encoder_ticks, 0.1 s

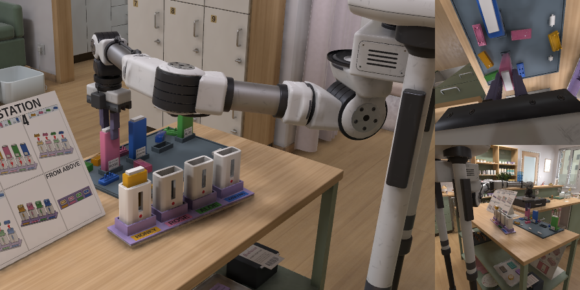R joints -39 97 93 79 -98 -89 62, 838 -5 116, 0 0 -100, -98 21 0, 21. Torso joints 668. Base. Camera 18 1185 702, 37 -84 -39, -91 -42 5
1603,3155,3101,2947,934,1035,2759,21,668,0,0,2048

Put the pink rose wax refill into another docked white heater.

1603,3161,3095,2945,930,1027,2759,0,668,0,0,2048
